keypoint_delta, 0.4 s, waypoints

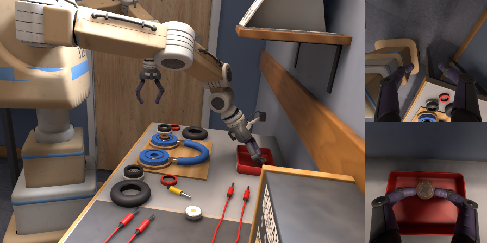R 273 407 812, 61 79 -10, -16 0 -99, 33, tips 0 -26 130, 0 23 131. L -125 359 1242, 0 100 0, 96 0 29, 51, tips 0 34 146, 0 -34 147. Base. Camera 419, 2 34 94, 100 -6 0

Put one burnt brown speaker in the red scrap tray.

R499501500502501511499501489t500496500i500506500 L500500500505500501496500499t500500500i500499500
